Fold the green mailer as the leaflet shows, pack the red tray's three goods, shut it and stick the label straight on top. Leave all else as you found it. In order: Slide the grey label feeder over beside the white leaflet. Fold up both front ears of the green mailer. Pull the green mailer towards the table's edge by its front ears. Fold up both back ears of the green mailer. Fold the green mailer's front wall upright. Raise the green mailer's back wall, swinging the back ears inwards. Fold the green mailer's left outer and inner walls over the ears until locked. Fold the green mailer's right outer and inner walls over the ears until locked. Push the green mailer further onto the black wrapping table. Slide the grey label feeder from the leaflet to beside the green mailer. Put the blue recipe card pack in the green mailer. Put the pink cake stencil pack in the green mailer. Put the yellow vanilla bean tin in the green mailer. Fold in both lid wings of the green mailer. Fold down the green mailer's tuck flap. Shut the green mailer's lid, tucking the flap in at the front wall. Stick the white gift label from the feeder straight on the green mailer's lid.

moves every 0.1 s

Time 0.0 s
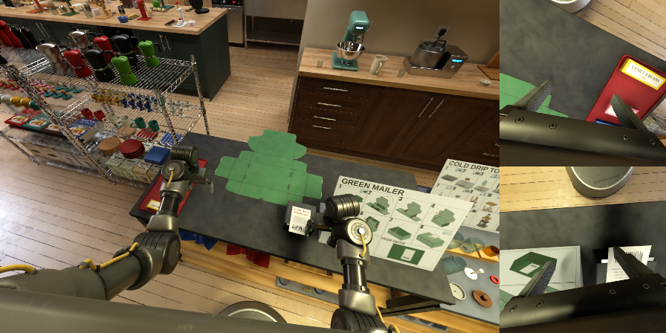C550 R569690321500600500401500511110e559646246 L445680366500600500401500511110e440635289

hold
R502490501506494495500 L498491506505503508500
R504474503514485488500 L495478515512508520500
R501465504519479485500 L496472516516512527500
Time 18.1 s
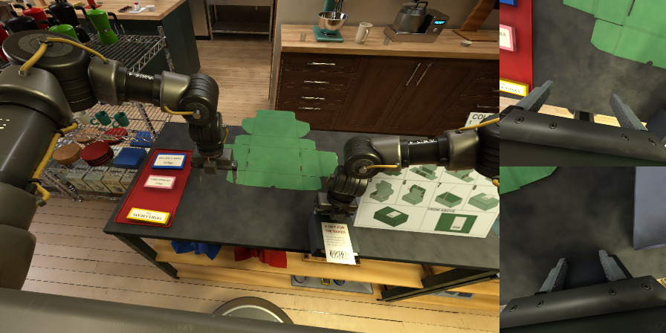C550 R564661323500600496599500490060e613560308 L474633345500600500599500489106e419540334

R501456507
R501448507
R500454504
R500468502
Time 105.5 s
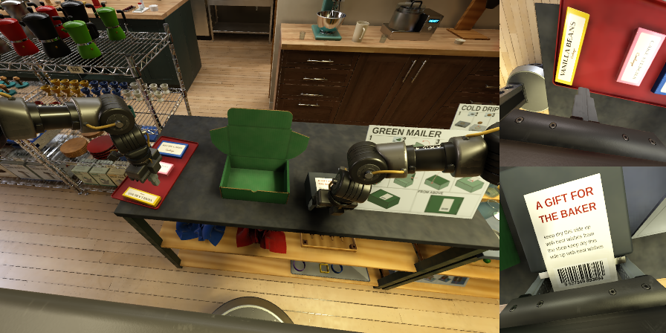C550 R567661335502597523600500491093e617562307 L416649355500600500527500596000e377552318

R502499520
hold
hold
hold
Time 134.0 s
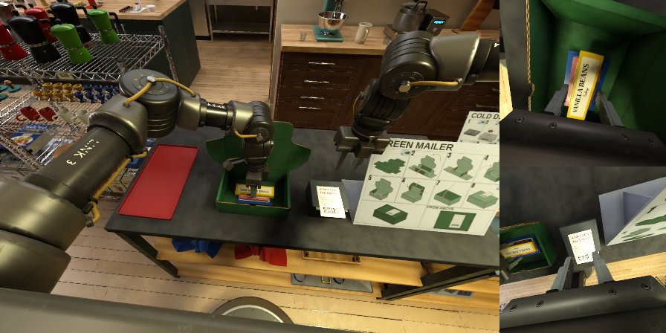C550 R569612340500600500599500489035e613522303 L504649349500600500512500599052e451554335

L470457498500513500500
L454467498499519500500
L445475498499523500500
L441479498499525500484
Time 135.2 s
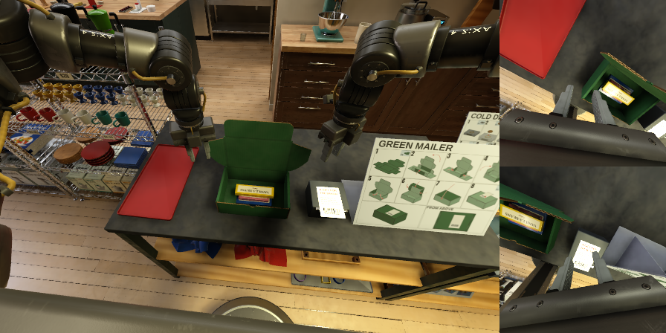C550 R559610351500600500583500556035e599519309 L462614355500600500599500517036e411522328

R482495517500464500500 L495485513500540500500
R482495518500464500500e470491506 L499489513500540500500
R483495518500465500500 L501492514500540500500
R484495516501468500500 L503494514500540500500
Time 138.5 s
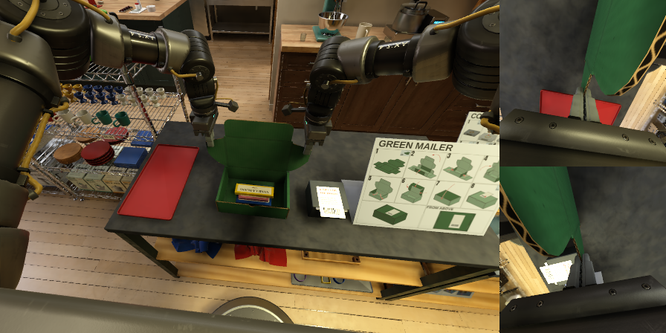C550 R547619363500600500513500599002e581524316 L468619373500600500487500401002e428524332

hold
R498500493500516500500 L500499493500484500500
R496500487501531500500 L501500486500469500500
R494500483501538500500 L503500482501462500500
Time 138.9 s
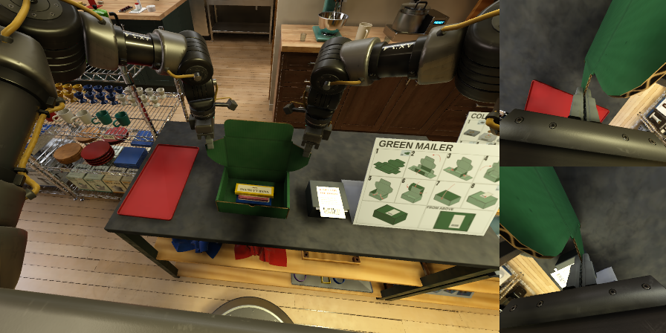C550 R546619359500600501541499591002e584525316 L468619369500600501517501401002e425525332

R491500483502539501500 L505500481501461500500
R489501484503540501500 L507501481502460499500
R487502484504540502500 L509502481503460498500
R485502485506540502500 L511503481504460497500
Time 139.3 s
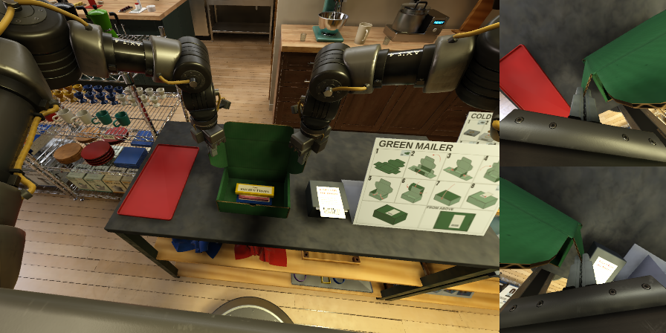C550 R541620352501600506585496552002e588528316 L471620361501600506569504428002e420528332

R483503486507539503500e498506502 L512503482505461496500
R482504488508539504500e494501502 L514504483506461495500e501504501
R482505489510538505500e488497502 L515505485507462494500
R484506491511535505500e489498502 L515506486508465493500
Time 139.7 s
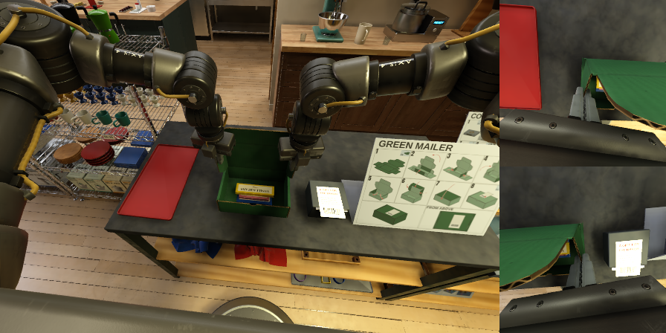C550 R534622347502598519600498497002e585529317 L477622355502598519598502478002e420531332

R486508491512529505500 L512508487510471492500
R491510490515517503500 L507511488513483494500e510503502
R496512487517506500500 L501513487516494496500e512499502
R498513487518501498500e473502504 L499514486517499498500e517503504
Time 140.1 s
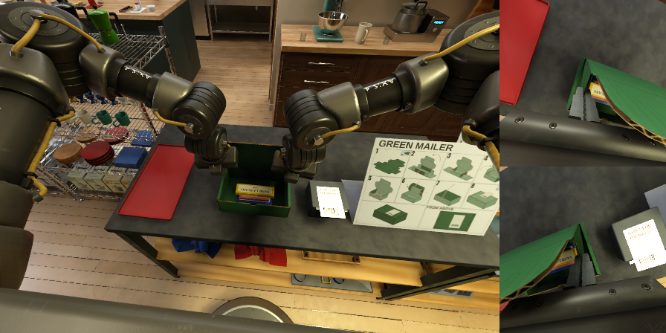C550 R530627343505591540597505476002e579532319 L479626350505591541600495499002e424532333

R498514487518500498500e459498504 L498515486517500498500e526509504
R498515489517500498500e449499502 L498516489516500498500e536508504
R499514491515500497500e442504500 L499515491515500498500e549505501
R500512494514500498500e445511498 L499514492513500499500e557505498
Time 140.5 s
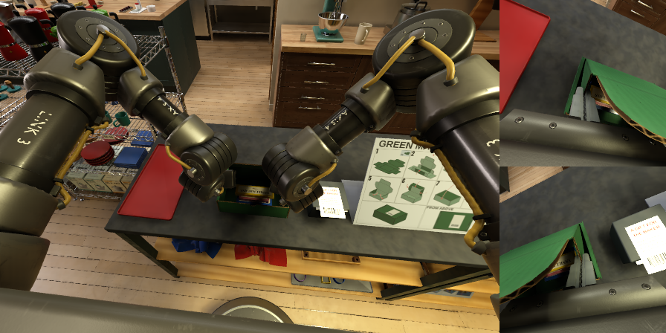C550 R530633338508578562597508478002e559532320 L478632345508578562600492497002e440535334

R500510495511500498500 L499511493510501500500e559504493
R500506497506500499500 L498507496506504503500e540498493
L497503499502506505524e517493495
L497502500500505504500
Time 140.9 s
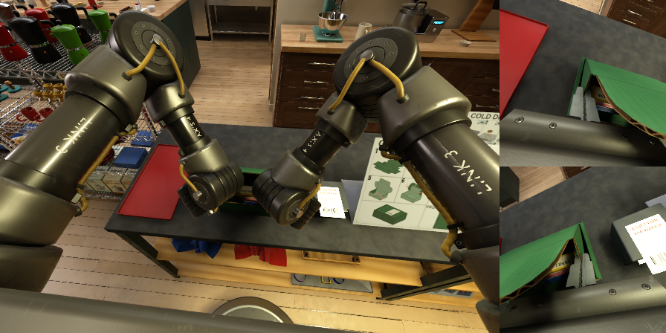C550 R529635338508573568597509479002e547536320 L477634344509573568600497491002e458535332

hold
hold
hold
L500499500
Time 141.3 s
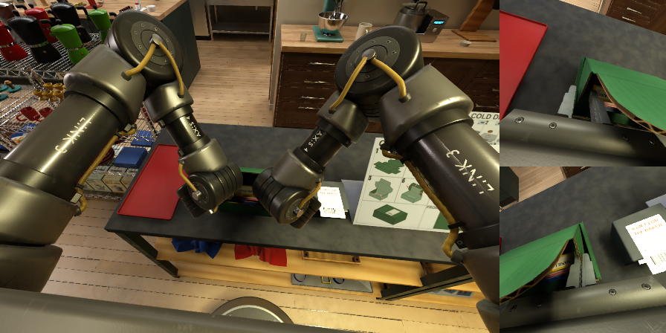C550 R529635337508573567597508479002e547536319 L477635344509573568599497490026e458534332

L498497498
L487489489500501501500
L476481480e523480490
L475485485497501498500e485480499
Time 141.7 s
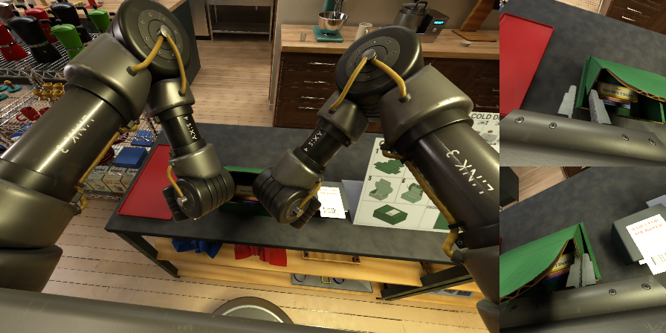C550 R529635338509573567597508479002e547536319 L471630339510574567599498488026e462530330

L479494496494501495500
R499500501501500500500 L479499502492500493500
L481500503491500491500
L490498500489501488500
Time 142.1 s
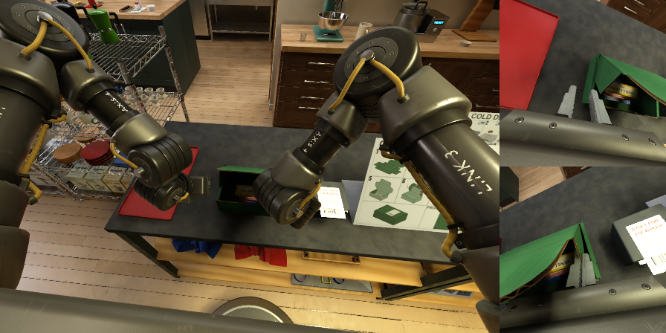C550 R530635337509573568597508479002e547536319 L463629339518580557598485490026e422531332

L499495499488502486500
L502494499487502485500
L503494499483502482500
R500500500 L505492498479502478510
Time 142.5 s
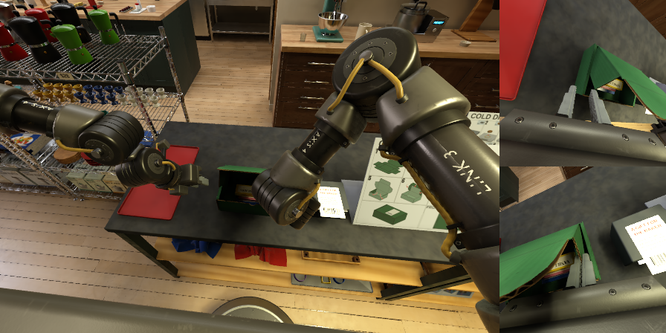C550 R530635338509573568597508479002e546536319 L464627338539584537592461494026e383541320

L506490498476503475500
L507489498476503474500
L507488498476503474500e475517477
L506487498475502474500e485515484
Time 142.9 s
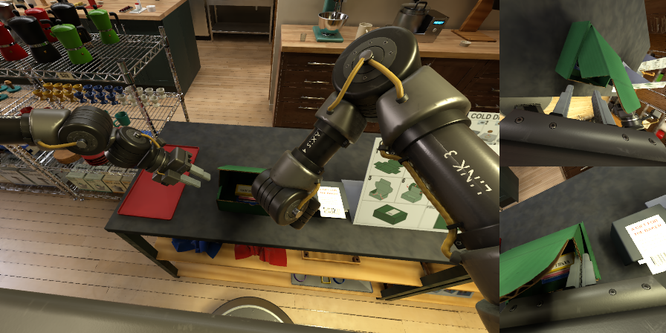C550 R530634338509573568597508479002e546536319 L466622337569572506571431511036e367549307

L505486499475502474500
L505486500476502474500
L505486500476502474500
L504486500476502474500
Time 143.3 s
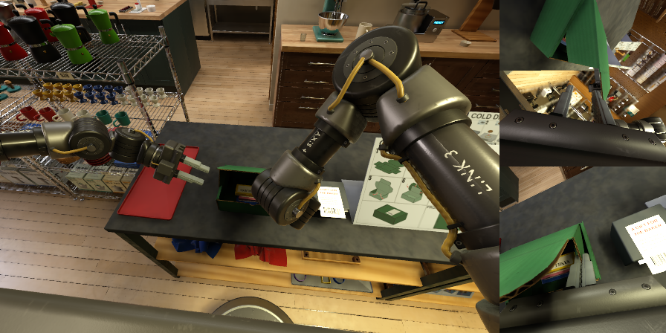C550 R530635337509573568597508479002e546536319 L469616337590540483543418538036e364558304

L503485500475502474500
L503485500475502474500
L507485500476502475500
L514486500478502477500
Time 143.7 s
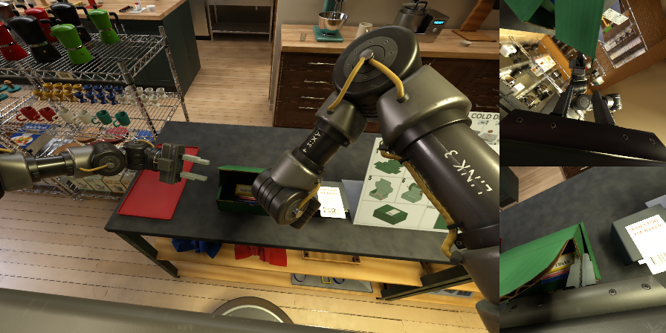C550 R530635337509573568597508479002e547536319 L471610337596498474516426566036e367574303

L524491499485502484500
L534497496493501492500
L533499496
L523499497
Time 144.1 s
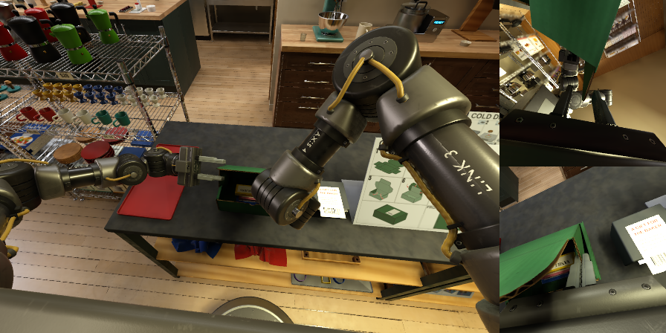C550 R529635337509573568597508479002e546536319 L483608336595485473510432572036e374586306

L511500499
L503500499500499500464
hold
hold
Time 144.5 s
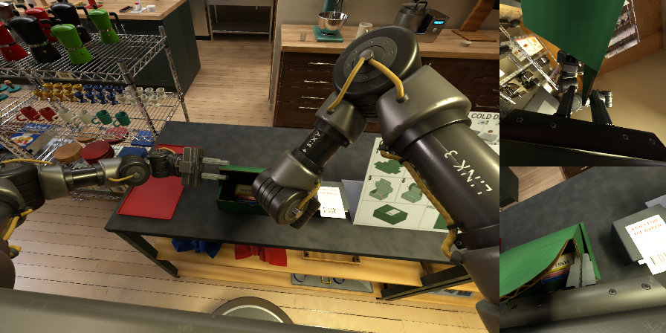C550 R530635337509573568597508478002e546536319 L485608335595485474509432573022e375587307

hold
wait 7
R500499500
hold
hold
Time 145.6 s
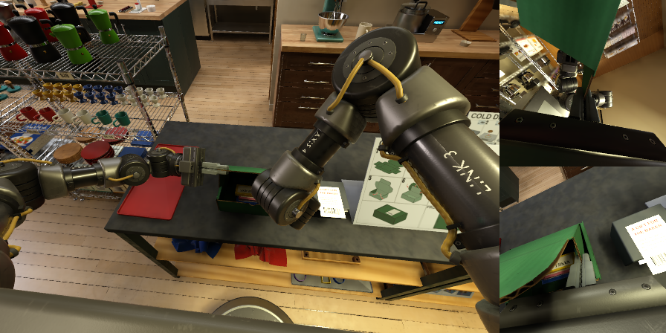C550 R530635337509573568597508479002e546536319 L485608335595485474509431572002e375587307

R502499500500497497500
R504499500499494494524
R504499500500495496500
hold
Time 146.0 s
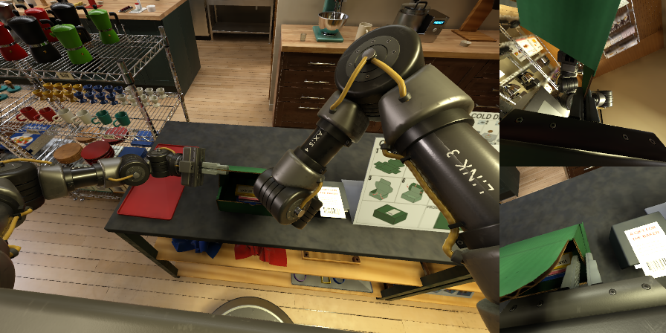C550 R531634338509573568599503485020e547536319 L485608335595485474509431572002e375587307

R500500499
R499499497
R501489487500499499500e479483492
R507481478e470473487
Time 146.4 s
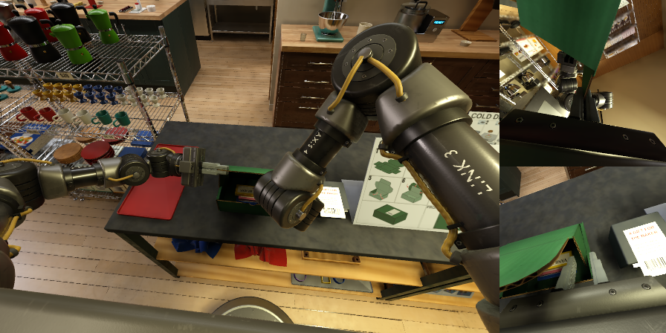C550 R531633335508573568599502485026e543533318 L485608335595485474509431572002e375587307

R522485482500499499500e489481493
R536495495499501499500 L500502499502500500500
R536500507498505502500 L501508495514500498500e502493505
R528502512497508505500 L501515490528500497500
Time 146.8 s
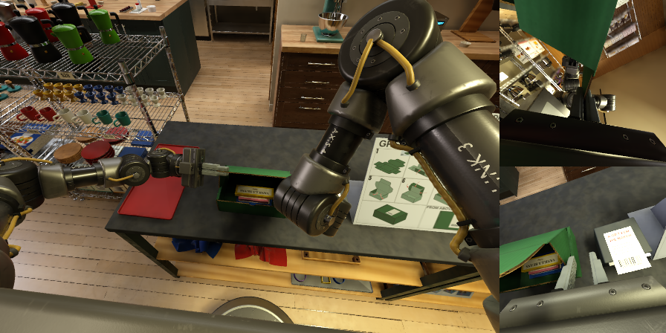C550 R543629332510573567599502483026e549528318 L485609334595486472508425566002e376585308

R514501509498506504500 L499519488535500496500
R503499503499505502540 L498520488536500496500
R499498500497513506540 L498520490537500496500
R499497501493524512540 L498521493537500496500
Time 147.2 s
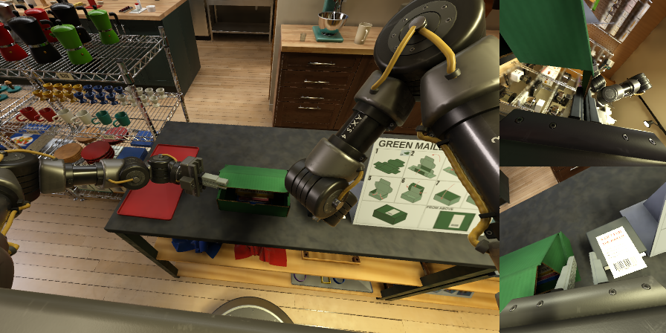C550 R546629334513576563595509470026e559526319 L484618329595496468502402520002e377581311

R500498502491529515540 L500521497537500496500
R501498501491530516540 L501521499537500496500
R499498501492529516536 L501521500537501496500
R498497500492530515500 L500521502537500496500e508492509
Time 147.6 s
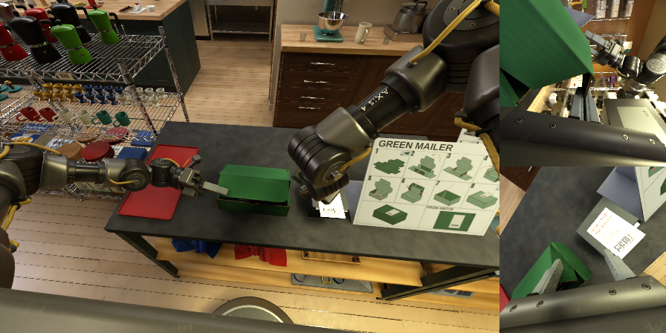C550 R546628335518587546569522431084e571522317 L484627328595507468496406467002e378578313

R497498500491529515500 L500519505537500496500
R497498501491529516500e526496495 L500519508537500496500
R496498502491530516500 L501518510537500496500
R494497502491529515500 L502514509534500496500e502502501
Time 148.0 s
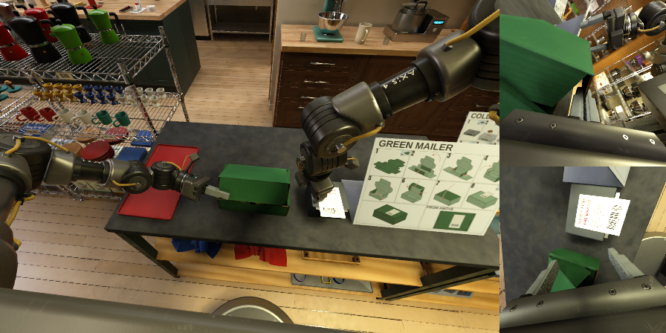C550 R544627335513596527526523406091e581520315 L484635331595516475490437423002e381576316

R489497502491529515500 L501508505521500498500e500503499
R481499503491526514500 L500503502508500499500
R464504505491516509500 L500501500
R448508507492506503500
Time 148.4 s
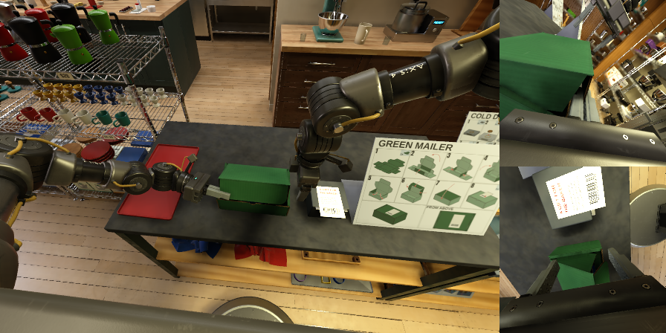C550 R535627337501599511488511401091e584525316 L484637333596518478489453412002e381577316

R439510507493501501500
R439510507494499500500e443514508
R448508506497499500500e449510503
R459507505500500501496
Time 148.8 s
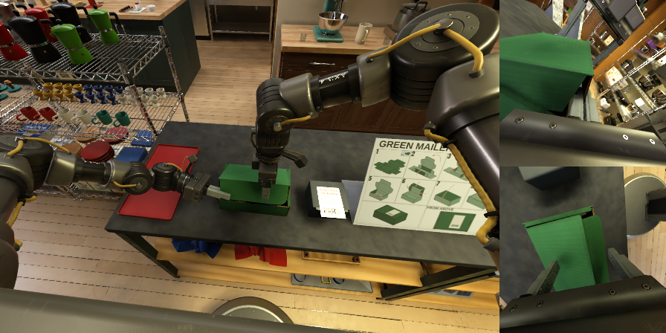C550 R511631340501600502487502401091e561531320 L485637333596518478489453413002e382577316

R472505504
R483503503500500500485
R492503501499500500500
R498504500498500501500 L501499500500500500514
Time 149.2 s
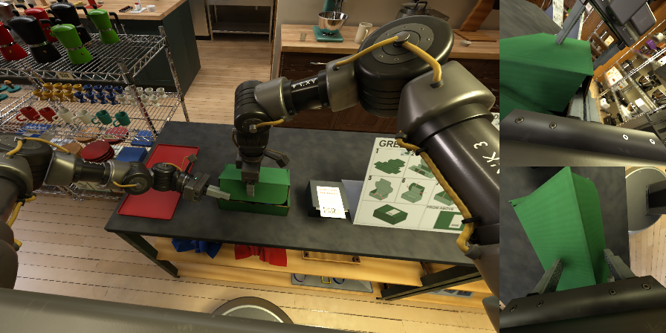C550 R502633341501600501487501401077e552534320 L485637333596518478489453413002e381577316

L501498498498501500500
L501498497496501500500
L501498498497501501500
L496500500
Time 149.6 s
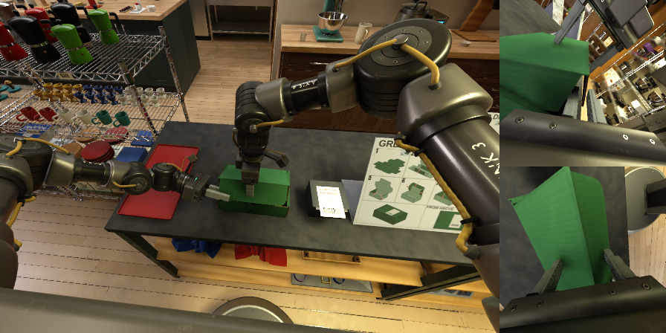C550 R502633342500600500487500401077e552534320 L485637332596518477489449415016e381577316

L473500503498500500500
L451499507495499502500
L452499518492496509500
R500501500 L465498531489492517500
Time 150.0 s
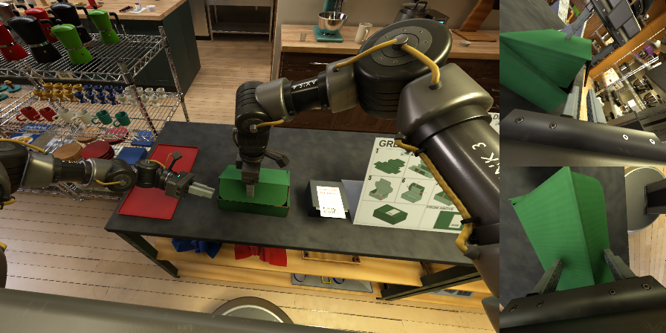C550 R502633342500600500487500401077e553534320 L469636336595522478495442418016e374572311

L480498541486489524500
L491499546485487528500e510467514
L498501551485487529500
L504504555485487529500
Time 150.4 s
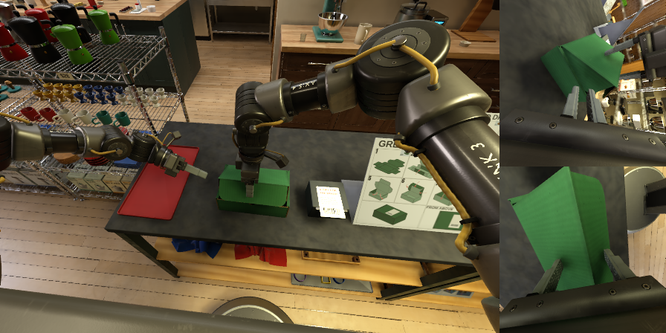C550 R502633341500600500487500401077e552535320 L463636356584553487533432435016e378560317

L512508557485487528500
L520510557485488526500
L530512549486489523500
L542514538489490521500
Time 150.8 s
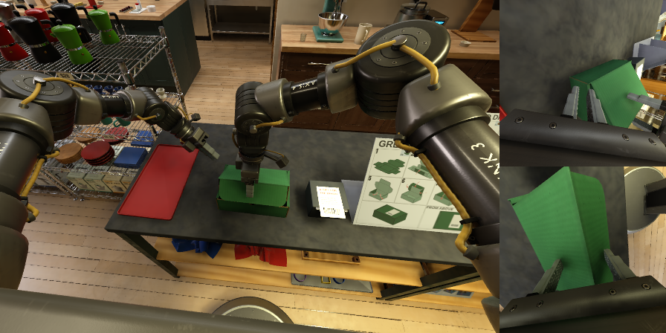C550 R502633341500600500487500401077e552535320 L471640379562577485567438459016e407554332

L552516516493494515500
L560517499496496508500
L559517491498498505500
L555516488498498504484
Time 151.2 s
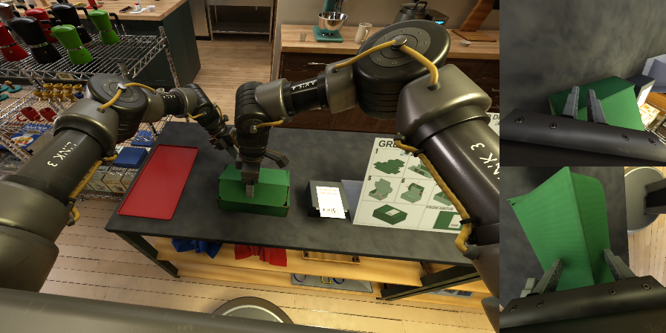C550 R502633341500600500487500401077e552535320 L494647381550585482579447469016e435560336

L539511481499499503500
L522507475
L507503479
L500501486500499500500
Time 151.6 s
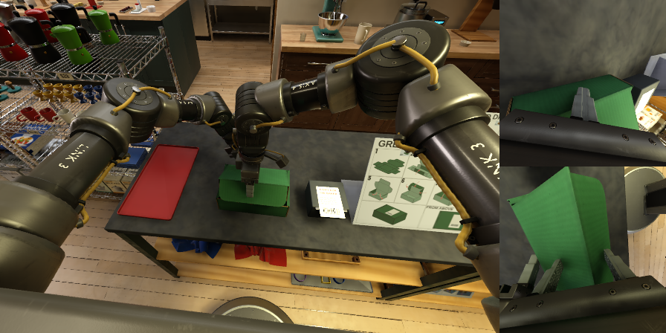C550 R502634341499600500487500401077e552535320 L505651373548586482581449470000e439561336

L500500491
hold
hold
hold
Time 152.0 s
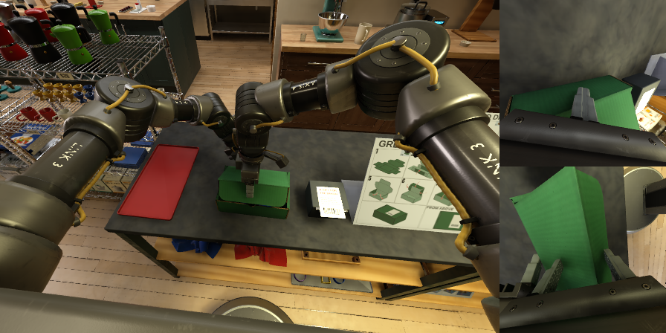C550 R502634341499600499487499401077e552535320 L505650371548586483581449471000e437560336

R501500502501500499492
R501501504503501499500
R501502506506501499484
R501503506508501499500
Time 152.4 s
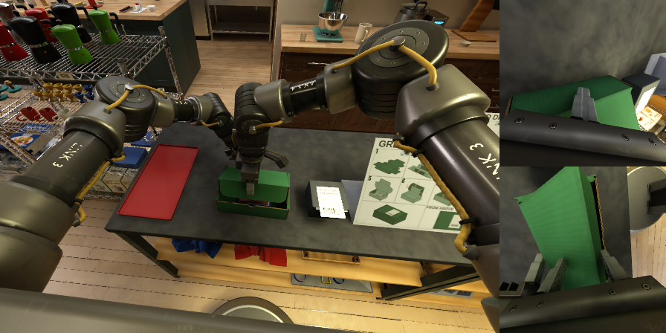C550 R502634342501600503486503401062e552535320 L506650370548586482581449471000e437560336

R501505504509500499500
R501507502510500499500
R500509500510500499500
R500511498511500499500
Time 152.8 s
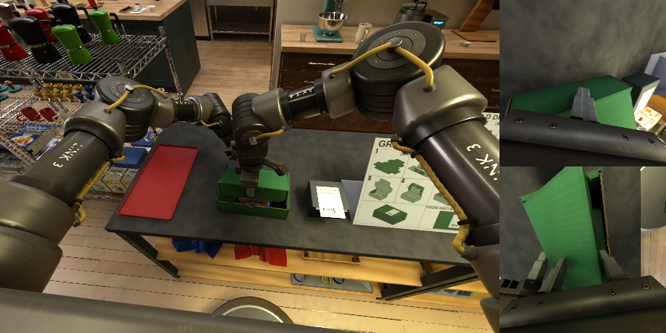C550 R502636343502599516486516402061e551535320 L506650371548586482581449471000e437560336

R500511498511500498504
R501511497510500498500
R500510497508500499500
R500507499506500499500e497511501
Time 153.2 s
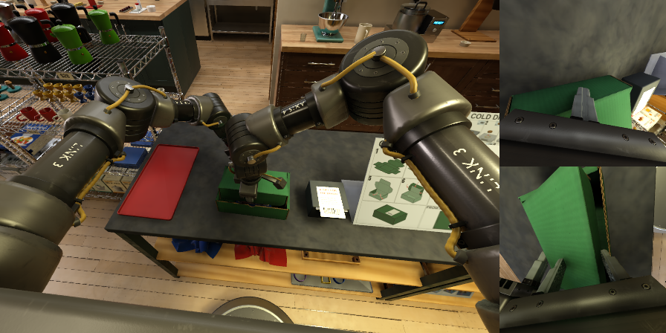C550 R502641341504595530486530406066e548538320 L506650371548586482581449471000e437560336

R500505499502500500514e502512502
R500503496493500501500
R500500493486500502506
R500500492483500502500
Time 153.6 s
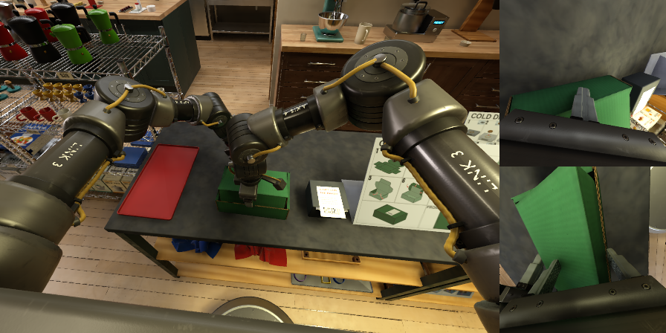C550 R502641340503597522486523404086e550541321 L506650370548586482581449471000e437560336

R499502492483500502500
R499507494486500502500
R499509496489500502500
R499511498
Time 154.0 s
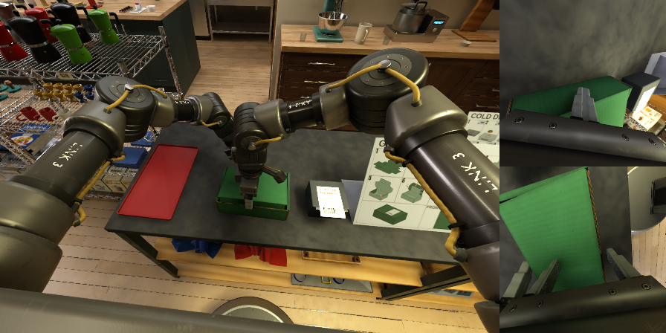C550 R501643337500600503485503401086e553544321 L506650370548586482581449471000e437560336

R500512499
R500511499499500500500
R500508500
hold
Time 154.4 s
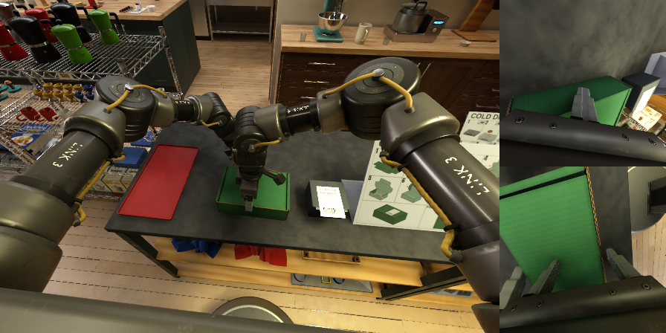C550 R501646337500600501485501401086e552546322 L506650371548586482581449471000e437560336

hold
hold
R500492499 L491484511
R503480501 L479469519
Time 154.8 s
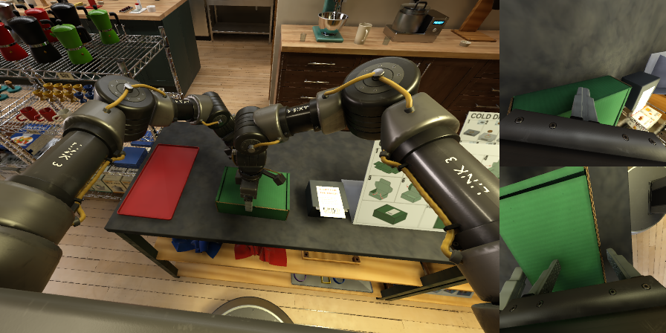C550 R501645337500600501485501401086e552546321 L504648372548586482581449471000e436558336

R517476511 L463467516
R531481519 L453474506499499500500
R533486522e526486500 L452478500497493500500
R527490518500500500460e519488499 L460481498494485501500
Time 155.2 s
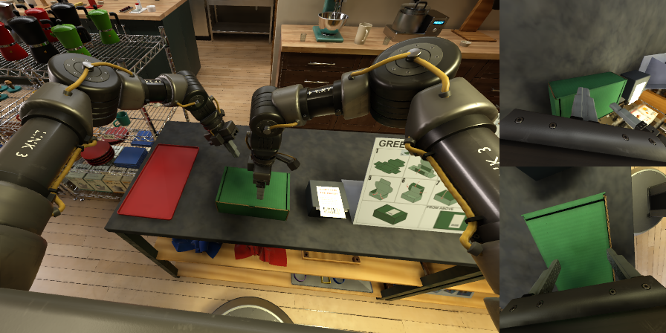C550 R512637344500600500485500401086e562539322 L486636376549586483582448475000e422549336

R518493513500500500460 L477487494491477501500e462492492
R511496507500500500460 L495492491489471501500
R506498503500500500460 L507496490488468502500
R502499501500500500460 L512499490488467502500
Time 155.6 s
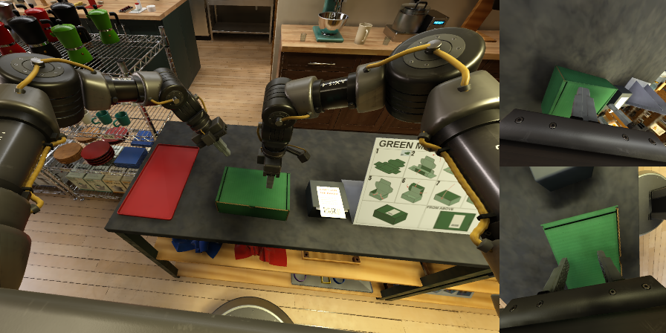C550 R517635347500600500485500401046e566537321 L482632373552585491585450517000e408549332

R501500500500500500460 L515500489488467502500
R500500500500500500468 L515501489488467502500
L515501490488467502500
L516501489488467501500
